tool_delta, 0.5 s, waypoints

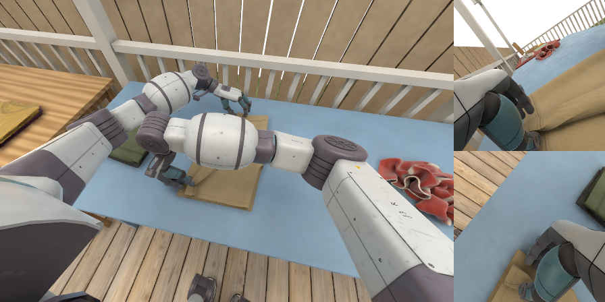R -154 580 262, 56 82 -12, -80 57 17, 35, tips 21 30 153, 30 86 155, 6 85 155. L 63 583 634, 40 91 -9, -89 41 20, 36, tips 22 -30 153, 30 -86 154, 6 -86 155. Base. Head 22 55. Camera 1420, 0 82 57, 100 0 0

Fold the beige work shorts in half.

R500517453500500500499t500500500i500500499m500500500 L500531456500500500499t500500500i500500500m500500500 B500500500 E500500
